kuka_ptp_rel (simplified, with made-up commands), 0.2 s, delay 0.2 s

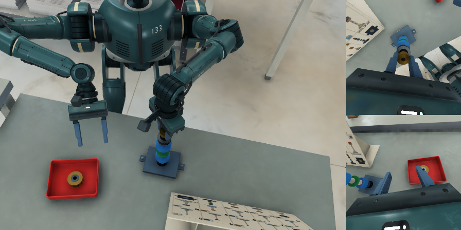R joints 135 47 -123 127 -118 60 85, 501 -167 170, 77 7 -63, 8 -100 -1, 67. L joints 127 8 -113 58 129 -97 162, 521 54 236, -1 0 -100, -89 -45 1, 29. Torso joints 245. Base. Camera 964 -27 1037, -53 12 -84, 11 99 7

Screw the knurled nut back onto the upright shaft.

L: PTP_REL {A1 -0.08, A2 0.04, A3 -0.01, A4 0.19, A5 -0.06, A6 0.16, A7 0.10}
L: GRIP(20.1)
